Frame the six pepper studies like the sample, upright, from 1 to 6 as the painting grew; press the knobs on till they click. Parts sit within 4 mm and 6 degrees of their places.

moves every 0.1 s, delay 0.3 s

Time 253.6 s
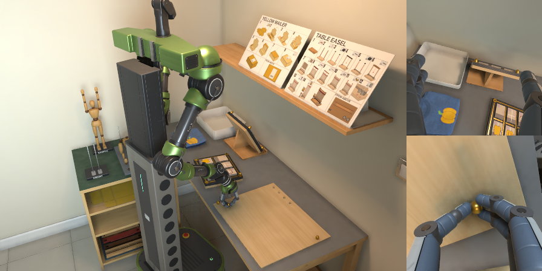C530 R525812599501600500400501493005t500489645i512510646m488511647e456708548 L486689757574555539553489416126t500575645i512426647m488426647e430727697

R500495500
R499490501
R497482505500499501500
R493477510500498500500
R490477516500496500500
R487481520500494500500
R486485523500494500500
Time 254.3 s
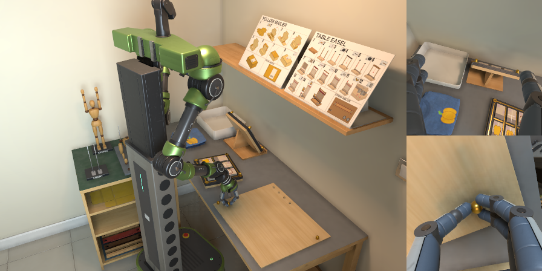C530 R524808600500600500400500493005t500489645i512510646m488511647e459707543 L486689758574555539553489416126t500575645i512426647m488426647e430727697

R485487524500494500500
R481487530500492500500
R475486538500490500500
R469486547500488500500
R463486555500486500500
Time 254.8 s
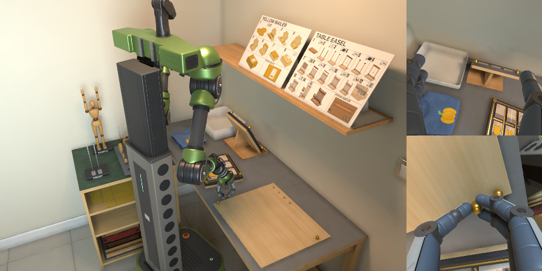C530 R519801608501600500401501486005t500489645i512510646m488511647e491708530 L486688757574555539553489416126t500575645i512426647m488426647e430727697

R458487562500484500500
R458489562500483501500
R460493558500484501500
R468498546500487501500
R476502534500491500500
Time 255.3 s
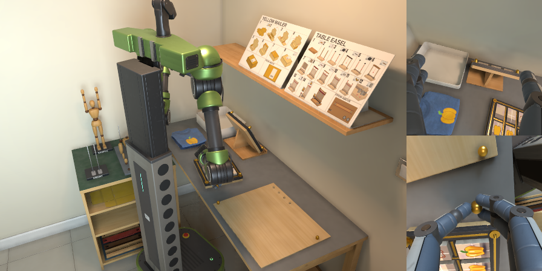C530 R509797625501600500404501471005t500489645i512510646m488511647e512715541 L486689757574555539553489416126t500575645i512426647m488426647e430727697

R485504521500494500500t500507497m500492497
hold
hold
hold
hold
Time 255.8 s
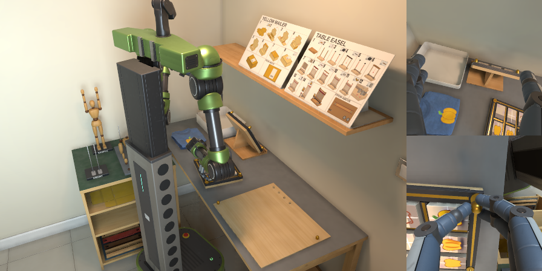C530 R496796643501600500411501455005t500489645i512510646m488511647e513723558 L486689758574555539553489416126t500575645i512426647m488426647e430727697

R500504499
R501508499
R501512499
R501512500
R500511499
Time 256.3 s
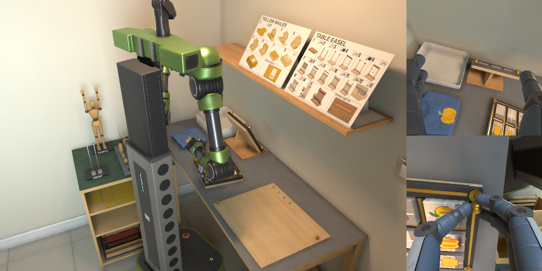C530 R496797644500600500411500455005t500489645i512510646m488511647e512723558 L486689758574555539553489416126t500575645i512426647m488426647e430727697

R500509499
R499507499
R499507499
R499507500
R500507499
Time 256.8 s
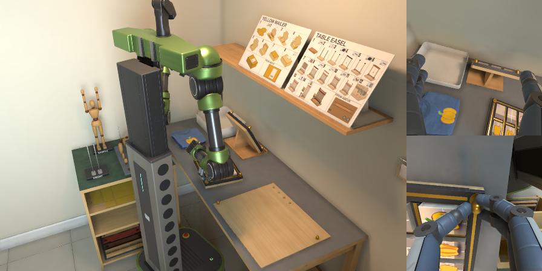C530 R496801644500600500411500455005t500489645i512510646m488511647e512724559 L486689758574555539553489416126t500575645i512426647m488426647e430727697

hold
hold
hold
hold
Rt500503499i500497499m500496499
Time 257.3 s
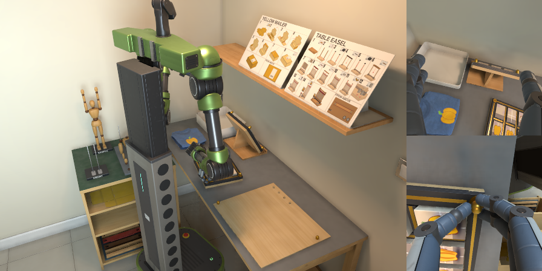C530 R496804644500600500411500455005t500489645i512510646m488511647e512724559 L486689758574555539553489416126t500575645i512426647m488426647e430727697

Rt500499500i500499500m500499500
Rt500498500i500502500m500502500
Rt500498500i500503500m500503500
Rt500497500i500504500m500504500
Rt500497500i500504500m500504500
hold
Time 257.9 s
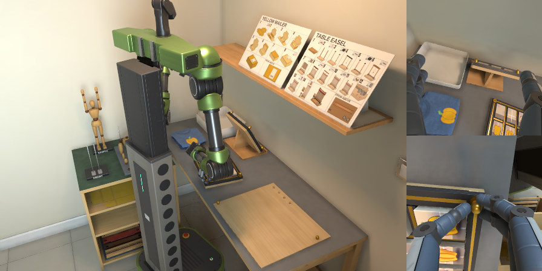C530 R496804644500600500411500455009t500487645i512512647m488513647e512724559 L486689758574555539553489416126t500575645i512426647m488426647e430727697

Rt500498500i500502500
hold
Ri500501500
R499497500t500499500
R499492500
R501488500
R504486501
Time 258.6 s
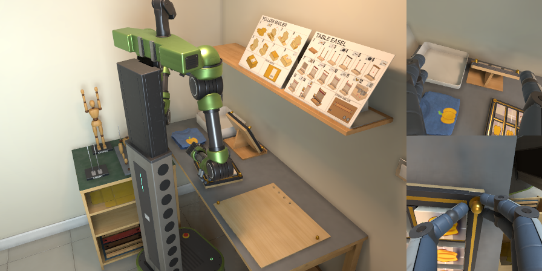C530 R496804644500600500411500455017t500483645i512516647m488517647e512724559 L486689758574555539553489416126t500575645i512426647m488426647e430727697

R507489502
R509493503
R508499503
R505503502
R502508501
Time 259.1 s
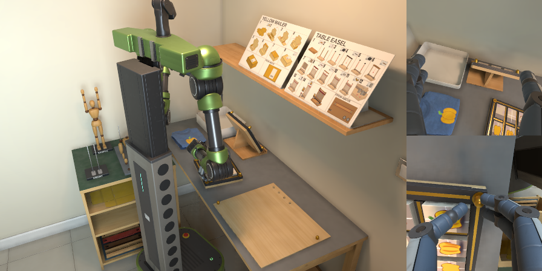C530 R497800645500600500411500455018t500482645i512517647m488517647e511723558 L486689758574555539553489416126t500575645i512426647m488426647e430727697

R500511500
R500514499
R500518498
R501518498i500503502
Ri500504503
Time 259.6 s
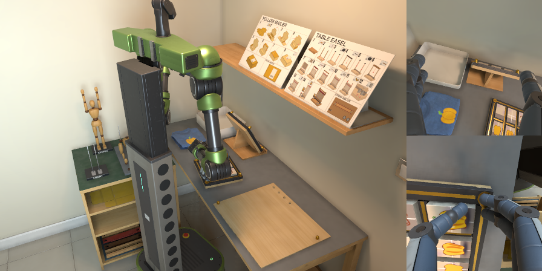C530 R499801646500600500411500454016t500482645i512515646m488516646e510724558 L486689758574555539553489416126t500575645i512426647m488426647e430727697

Ri500506504
R503516499i500507505m500503504
Ri500508506m500504504
R503516499500501499500i500509506
Ri500510507m500505505
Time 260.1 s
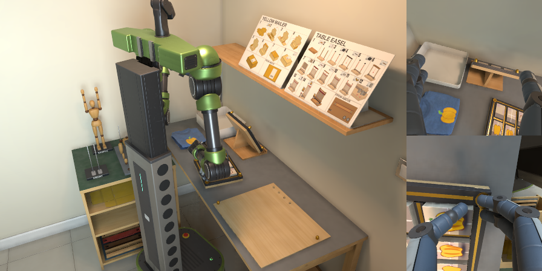C530 R498802645499600500411499454014t500482645i512513643m488515644e509724558 L485688757574555539553489416126t500575645i512426647m488426647e430727697

Ri500511507
Ri500512507m500506505
R502513499i500513507m500506505
R502507499i500514507m500507505
R502500499i500515507m500507505
R501494498i500515507m500507505
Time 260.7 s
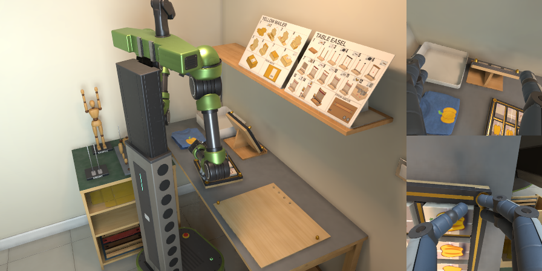C530 R498802645498600500411498455015t500482645i512513644m488515645e509724558 L485688757574555539553489416126t500575645i512426647m488426647e430727697

R503490489500498498500i500515506
R506488473500494499500i500514504
R511489453500490499500i500508501m500503500
R515492437500487500500i500494496m500499498
R518496430501485500500i500490495m500496496
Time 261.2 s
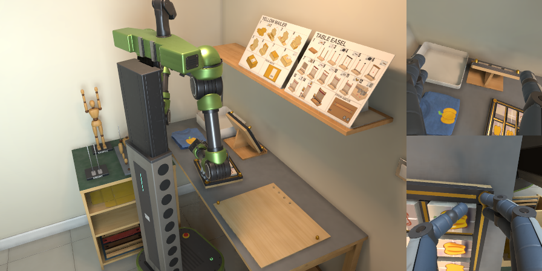C530 R499799645499600500411499454023t500482645i512524651m488520650e510723556 L486689758574555539553489416126t500575645i512426647m488426647e430727697

R519500429500485500500i500491496m500496497
R517503435500485500500m500497498
R514506443500487500500
R511508454500490500500
R508510465500492500500
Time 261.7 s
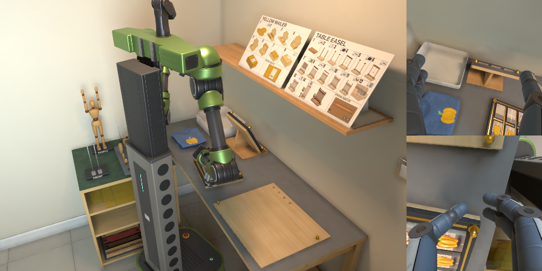C530 R506797621500600500420500439019t500482645i512519647m488518647e518708533 L486688757574555539553489416126t500575645i512426647m488426647e430727697

R505510477
R503507487
hold
hold
hold
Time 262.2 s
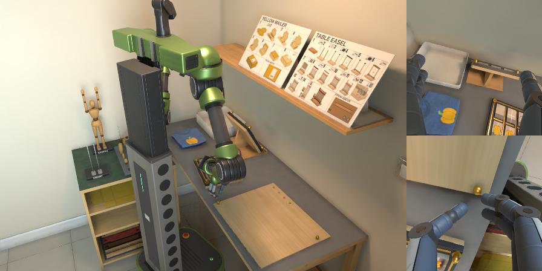C530 R510800606500600500428500430018t500482645i512518647m488517647e522700525 L486688757574555539553489416126t500575645i512426647m488426647e430727697

hold
R500509500i500499500m500499500e490504501
R500519500e482508502
R500525500e480511505
R500525500
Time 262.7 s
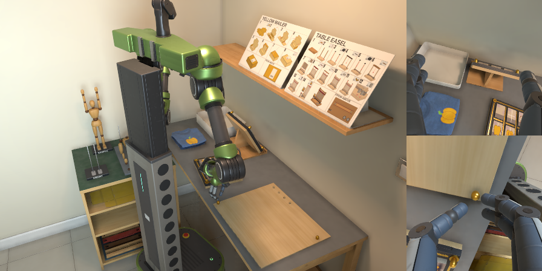C530 R511801605500600500429500430018t500482645i512518647m488517647e521699524 L486688757574555539553489416126t500575645i512426647m488426647e430727697

R500521500
R500516500e496506506
R500510500
hold
hold
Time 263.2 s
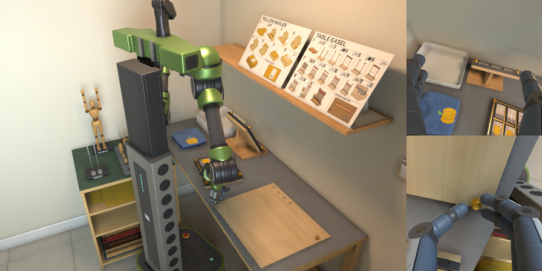C530 R511810605500600500429500430017t500482645i512517647m488517647e513703526 L486688757574555539553489416126t500575645i512426647m488426647e430727697

Rt500504500i500496500m500496500
Ri500495500m500495500
Rt500505500i500495500m500495500
Rt500505500i500495500m500495500
Rt500505500i500495500m500495500
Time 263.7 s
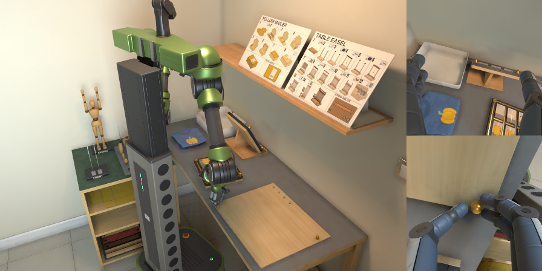C530 R511811605500600500429500430013t500485645i512514647m488514647e513703526 L486689757574555539553489416126t500575645i512426647m488426647e430727697

Rt500499500i500497500m500500499
Rt500503498i500497498m500497498
Rt500507496i500495497m500495497
Rt500510496i500494497m500493498
hold
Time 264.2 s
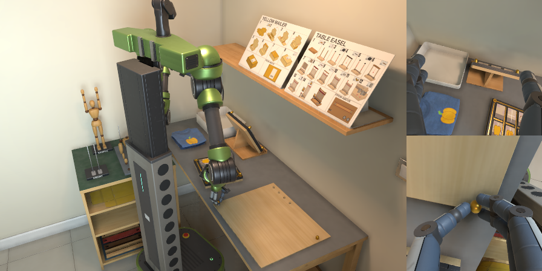C530 R511811605500600500429500430008t500486646i512511647m488512647e513703526 L486689757574555539553489416126t500575645i512426647m488426647e430727697

Rt500508497
hold
hold
R499495500
R499490500
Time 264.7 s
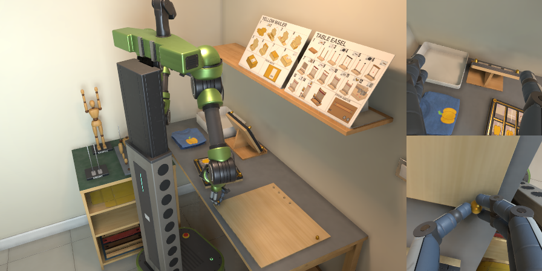C530 R511812605500600500429500430005t500488645i512511646m488511647e513703526 L486689757574555539553489416126t500575645i512426647m488426647e430727697

R498481502500499500500
R497474507
R493468521500497500500
R488466538500496500500
R482467556500494500500
R478471568500492500500
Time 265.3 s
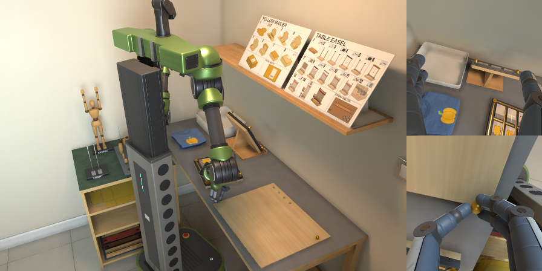C530 R510806606500600500429500429005t500488645i512511646m488511647e516702525 L486689757574555539553489416126t500575645i512426647m488426647e430727697

R475477577500491500500
R474481581500491500500
R473486582500491500500
R473489582500491500500
R473492583501491500500
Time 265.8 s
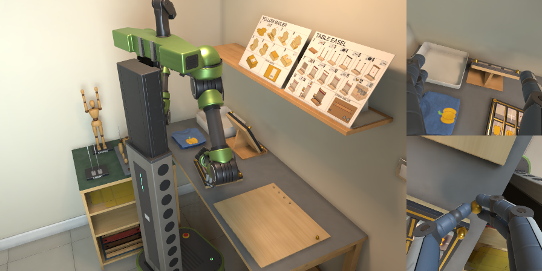C530 R503795629500600500436500423005t500488645i512511646m488511647e513714539 L486689757574555539553489416126t500575645i512426647m488426647e430727697

R473494583501490500500
R473496583501490500500
R473498583500490500500
R474501581500491500500
R475503578500492500500
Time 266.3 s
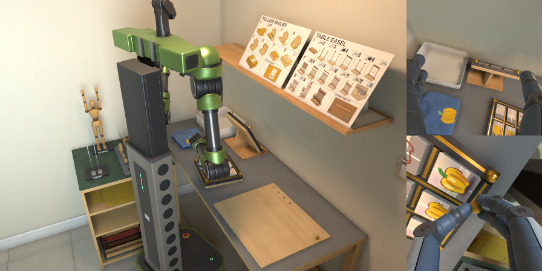C530 R492791661500600500446500416005t500488645i512511646m488511647e505727567 L486689758574555539553489416126t500575645i512426647m488426647e430727697

R477506570501492500500
R481508559501493500500
R485510544501495501500t500507498m500493497
R490511530501497501500
R494509516
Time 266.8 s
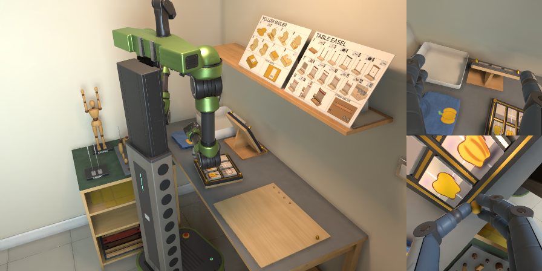C530 R482792689500600499455499410005t500488645i512511646m488511647e498730591 L486689758574555539553489416126t500575645i512426647m488426647e430727697

R497505507501499500500
hold
hold
hold
hold
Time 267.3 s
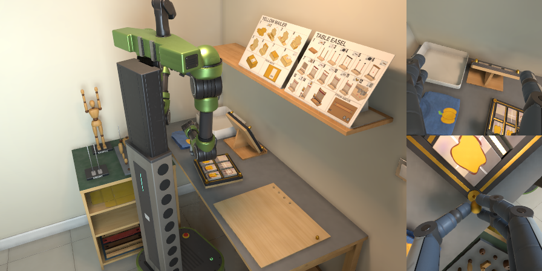C530 R478796702500600500460500408005t500488645i512511646m488510646e495729604 L486689758574555539553489416126t500575645i512426647m488426647e430727697

hold
hold
R500499498
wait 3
R500504499
R500508499
R500512500
R500512500
R500510499500500500500
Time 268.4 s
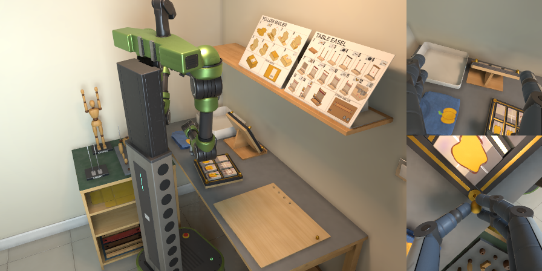C530 R478797702500600500460500408005t500488645i512511646m488510646e495729603 L486689758574555539553489416126t500575645i512426647m488426647e430727697

R500508499
R500507498
R500507499
R500507499
R500506499
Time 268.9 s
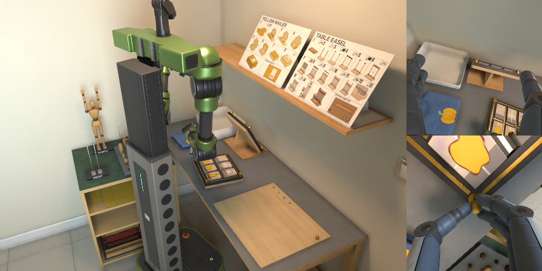C530 R478801702500600500460500408005t500488645i512511646m488510646e495729604 L486689758574555539553489416126t500575645i512426647m488426647e430727697

hold
hold
R500501499
hold
hold
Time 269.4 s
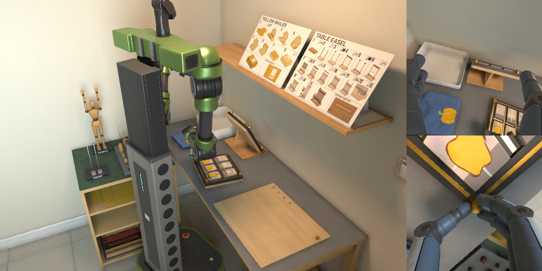C530 R478804702500600500460500408005t500488645i512511646m488510646e494728605 L486689758574555539553489416126t500575645i512426647m488426647e430727697

hold
Rt500504499i500497499m500497499
Rt500499500i500499500m500499500
Rt500498500i500502500m500502500
Rt500497500i500503500m500503500
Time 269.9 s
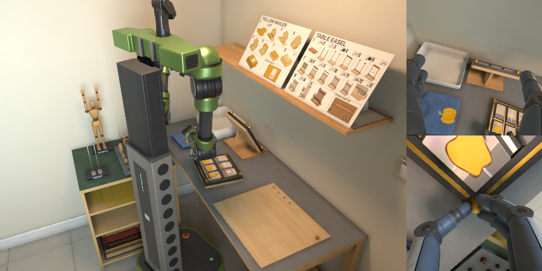C530 R478804702500600500460500408005t500488645i512511646m488510646e494728605 L486689758574555539553489416126t500575645i512426647m488426647e430727697

Rt500496500i500504500m500504500
Ri500504500m500504500
hold
Rm500502500
R500496498t500499500i500501500
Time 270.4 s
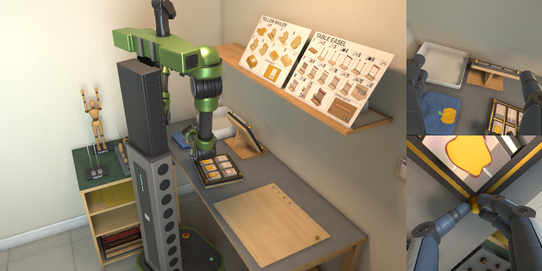C530 R478804702500600500460500408013t500484645i512514647m488514647e494728605 L486689758574555539553489416126t500575645i512426647m488426647e430727697

R500491498m500501500
R501487500
R502486503
R503488506
R504493508
R504499507
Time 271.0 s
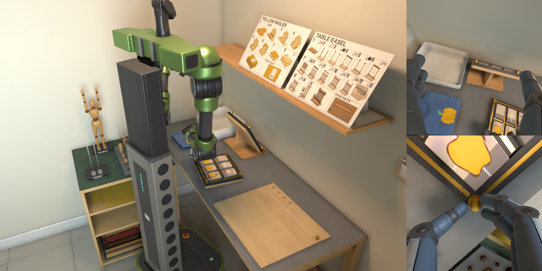C530 R478802702500600500460500408018t500482646i512517647m488517647e495729605 L486689758574555539553489416126t500575645i512426647m488426647e430727697

R503504504
R501507502
R500510500
R500514499
R500518498
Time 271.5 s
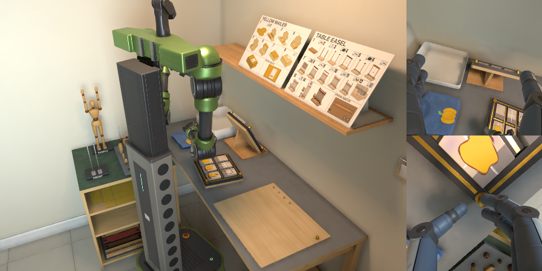C530 R479800705500600500460500408018t500482646i512517647m488517647e494728607 L486689758574555539553489416126t500575645i512426647m488426647e430727697

R500519498i500502501
Ri500504502
Ri500506503m500500502
R501516498i500507505m500501503
Ri500508505
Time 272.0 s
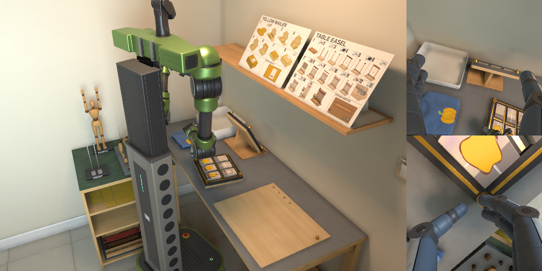C530 R479802705500600500460500408016t500482646i512513644m488517645e494728608 L486688757574555539552489416126t500575645i512426647m488426647e430727697

Ri500509506m500501504
Ri500509506
R501513497i500510506m500501504
R501507497i500511506
R501501497
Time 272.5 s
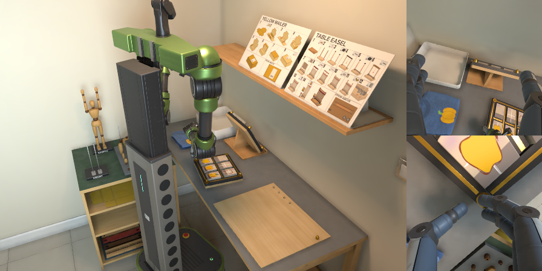C530 R479802705499600499461499408016t500482646i512513644m488517645e494728609 L486688757574555539553489416126t500575645i512426647m488426647e430727697

R500494497i500512505m500501503
R508489488501502499500i500513505
R520485472500505499500
R535485454499508499500i500509502
R548487441498511499500i500496497m500499498
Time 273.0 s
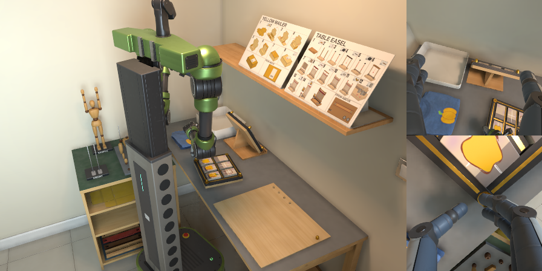C530 R480800706500600499460499408019t500482646i512518649m488518649e494728607 L486689758574555539553489416126t500575645i512426647m488426647e430727697

R555491434497514499500i500492496
R557493432496516499500i500492496
R558495431494519499500m500500499
R558496431494521500500
R558497430494523500500i500499500
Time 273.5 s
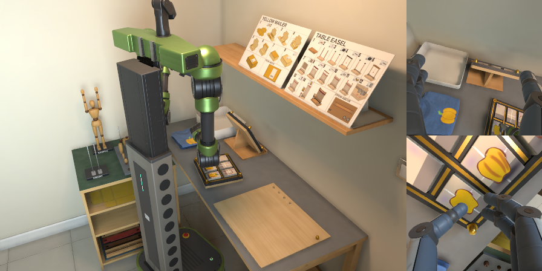C530 R497796685500600497447497415019t500482646i512519647m488517647e499730587 L486688757574555539552489416126t500575645i512426647m488426647e430727697

R558498429494525500500
R558498429494528500500
R559499429494530501500
R559499429495533501500
R559500429496536501500
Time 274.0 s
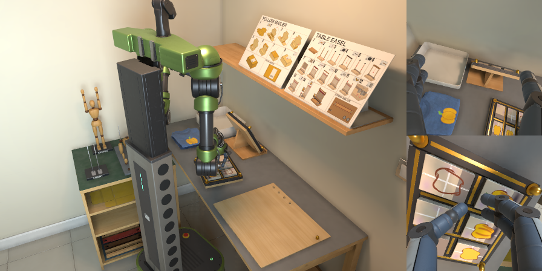C530 R521794659497599490424491436018t500482646i512517647m488517647e495727568 L486689758574555539553489416126t500575645i512426647m488426647e430727697

R559500429497538500500
R559500429498540499500
R559500428499540499500
R559500428500540498500
R559501428501539497500
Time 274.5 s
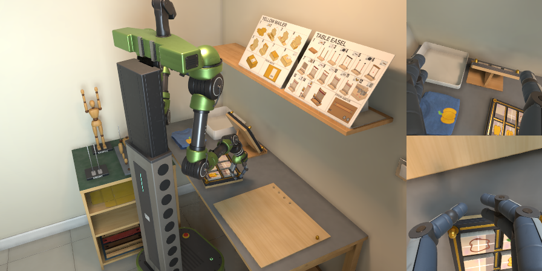C530 R542794635490599488405487473018t500482646i512517647m488517647e484725565 L486689758574555539553489416126t500575645i512426647m488426647e430727697

R559501427501538496500
R560501427501535495500
R559502427500532494500
R560502427500529494500
R560502427500526493500
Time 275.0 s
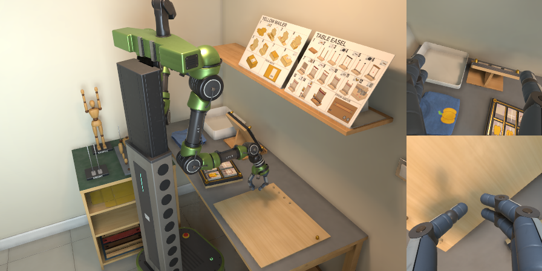C530 R567794606488599497405489529018t500482646i512517647m488517647e477727582 L486689758574555539553489416126t500575645i512426647m488426647e430727697

R560502427499523493500
R559502427499520493500
R559503428498517494500
R559503428498515494500
R559504429498513495500
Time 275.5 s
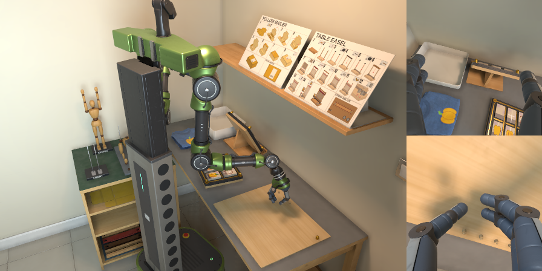C530 R591795579495600501420495560018t500482646i512517647m488517647e494730590 L486689758574555539553489416126t500575645i512426647m488426647e430727697

R559505429499511496500
R556505433499509497500
R551506440499507499500
R541507450499506500500
R531508462
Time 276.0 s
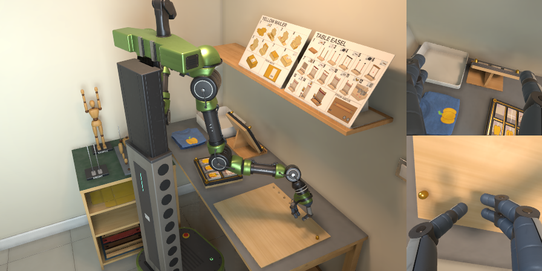C530 R612797555500600500431500572018t500482646i512517647m488517647e513729587 L486689757574555539553489416126t500575645i512426647m488426647e430727697

R520508475500503500500
R511505486500501500500
hold
hold
hold
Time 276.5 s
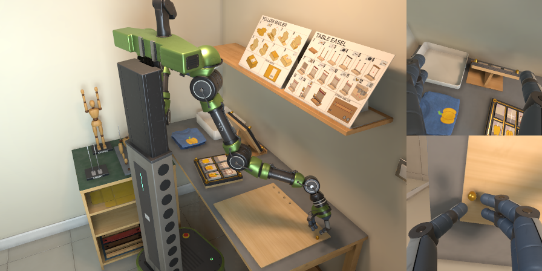C530 R626801539500600500436500577018t500482646i512517647m488517647e535722578 L486689757574555539553489416126t500575645i512426647m488426647e430727697

hold
hold
R499499500
hold
R499499501
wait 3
R498508500i500499500
R498518500
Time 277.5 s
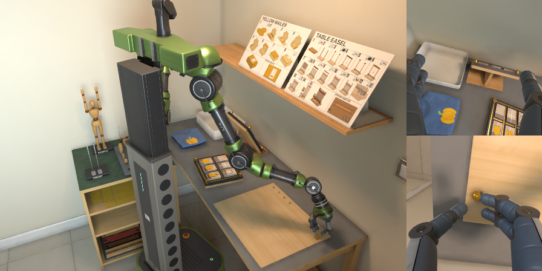C530 R627801538500600500436500577018t500482646i512517647m488517647e537721577 L486689757574555539553489416126t500575645i512426647m488426647e430727697

R498524500
R499524500
R499520500
R500515500
R499509500
hold
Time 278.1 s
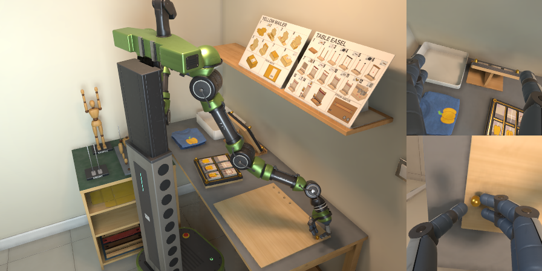C530 R627807538500600500436500577017t500482646i512516647m488517647e539720577 L486689757574555539553489416126t500575645i512426647m488426647e430727697

hold
Rt500504500i500496500m500496500
Rt500505500i500495500m500495500
Rt500505500i500495500m500495500
Rt500500499i500495500m500495500
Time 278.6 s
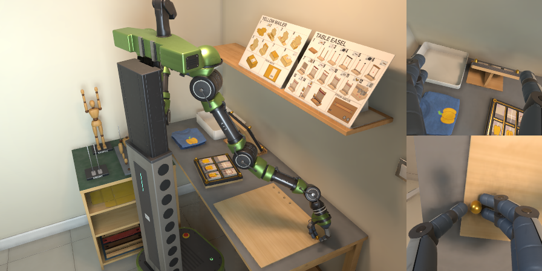C530 R627812538500600500436500577017t500482646i512516647m488517647e541718576 L486689757574555539553489416126t500575645i512426647m488426647e430727697

Rt500499499i500495500m500495500
Ri500495500m500494500
Ri500494500m500494500
Rt500502499i500499499m500499499
Rt500506498i500498498m500498498
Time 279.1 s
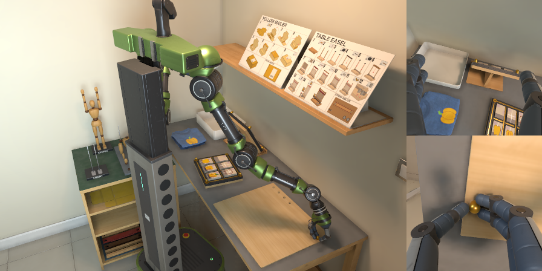C530 R627811538500600500436500577009t500483645i512509647m488510647e541719576 L486689757574555539553489416126t500575645i512426647m488426647e430727697

Rt500509497i500497498m500497498
Rt500509497i500495498m500495498
R499499500i500494498m500494498
hold
Ri500493497m500493497
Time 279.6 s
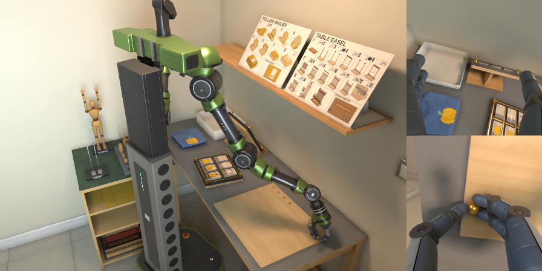C530 R627812538500600500436500577007t500484645i512508646m488508646e541718576 L486689757574555539553489416126t500575645i512426647m488426647e430727697

hold
hold
R499494500
R498489501
R495483508500498500500
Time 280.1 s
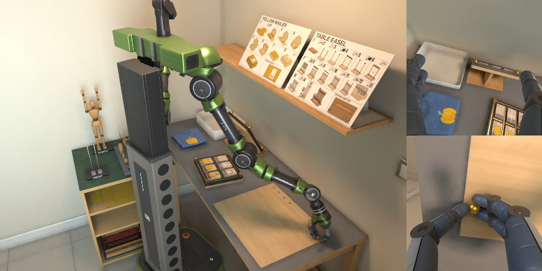C530 R627812538500600500436500577005t500485645i512507646m488508646e541718576 L486689757574555539553489416126t500575645i512426647m488426647e430727697

R489481519500495500500
R480481536500489500500
R471482552500484500500
R464485566500480500500
R459487575500478500500
